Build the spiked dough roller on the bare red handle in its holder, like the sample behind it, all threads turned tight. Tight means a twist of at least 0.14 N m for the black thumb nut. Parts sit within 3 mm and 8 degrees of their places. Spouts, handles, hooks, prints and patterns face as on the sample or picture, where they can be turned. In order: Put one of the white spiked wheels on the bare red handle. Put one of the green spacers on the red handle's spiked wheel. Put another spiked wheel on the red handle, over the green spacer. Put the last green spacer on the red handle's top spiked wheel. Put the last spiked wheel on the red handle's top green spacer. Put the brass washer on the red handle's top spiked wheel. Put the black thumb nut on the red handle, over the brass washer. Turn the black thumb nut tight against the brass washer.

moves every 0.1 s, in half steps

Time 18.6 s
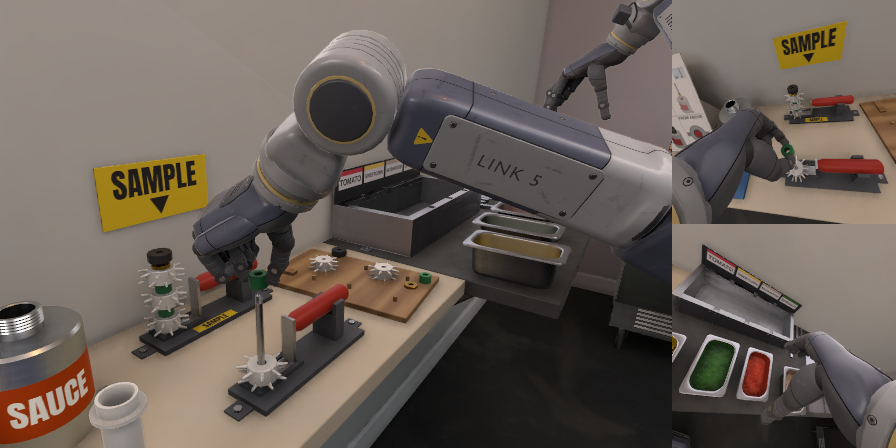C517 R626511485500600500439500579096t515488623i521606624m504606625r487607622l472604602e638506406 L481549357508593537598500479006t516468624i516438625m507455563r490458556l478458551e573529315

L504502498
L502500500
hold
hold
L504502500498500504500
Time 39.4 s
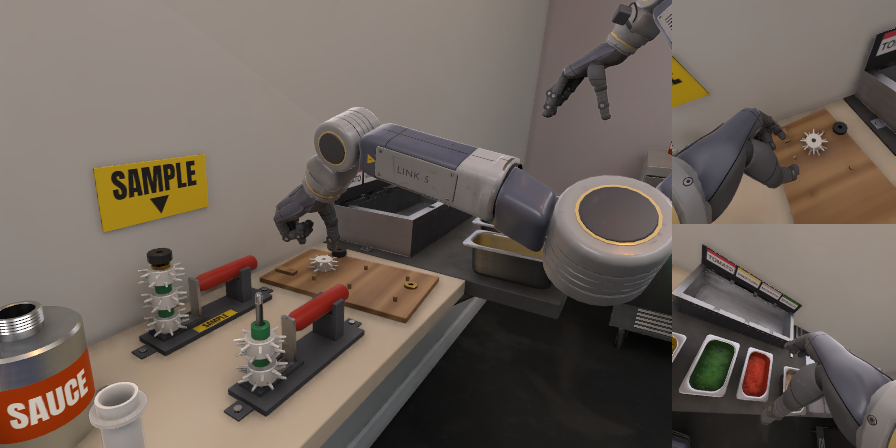C517 R626511485500600500439500579096t515488623i521606624m504606625r487607622l472604602e638506406 L493564427521593531585499447029t515483624i515423625m506456575r490460566l478461559e562533345

L518528574500510502500
L511526552
L507522530502504500500
L504516512
L504510502
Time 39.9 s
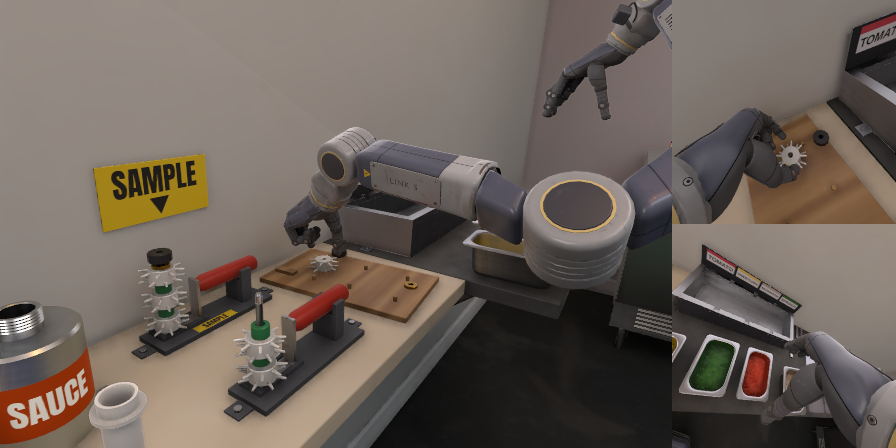C517 R626511485500600500439500579096t515488623i521606624m504606625r487607622l472604602e638506406 L495571439522593530581500442029t515483624i515423625m506456575r490460566l478461559e561534354

hold
hold
hold
L504508500
L504520500
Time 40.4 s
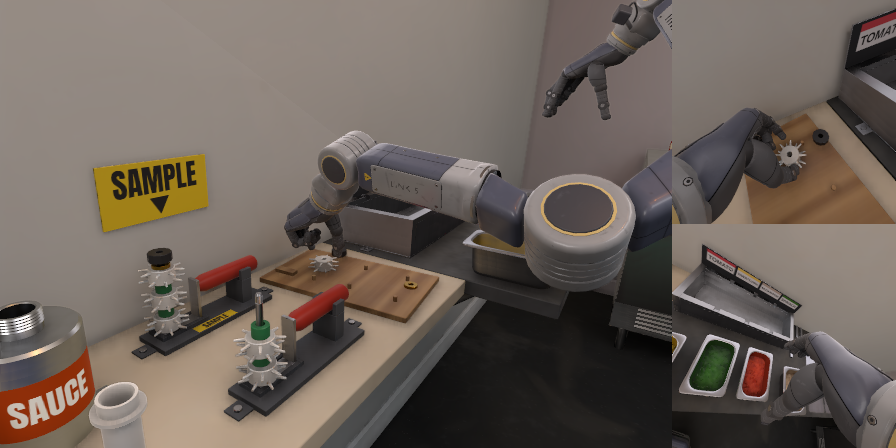C517 R626511485500600500439500579096t515488623i521606624m504606625r487607622l472604602e638506406 L496572439522593531581500442029t515483624i515423625m506456575r490460566l478461559e561535354

L502522500
L502516500t500496500i500504500
L504512500t500488500i500512500
L504508500t500496500i500504500m500500499r500500499
L502504500i500502500m501500500r499500500
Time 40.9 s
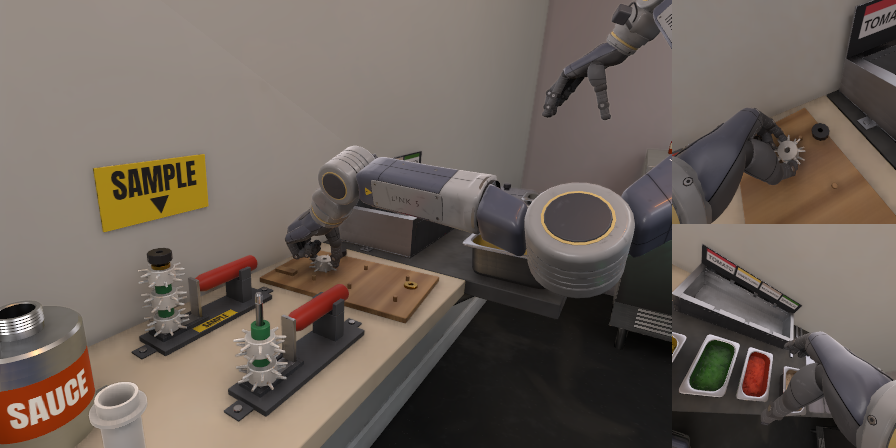C517 R626511485500600500439500579096t515488623i521606624m504606625r487607622l472604602e638506406 L496578440522593531581500442018t515476624i515430626m506456574r490460566l478461559e562537355

Lt500497500i500505500
Li500505500
Li500505500
Lt500499499i500503499m499500500
Lt500495499i501507498m499500499r500500499
L504494498t500490498i501512497m500500497r501500497l501499498
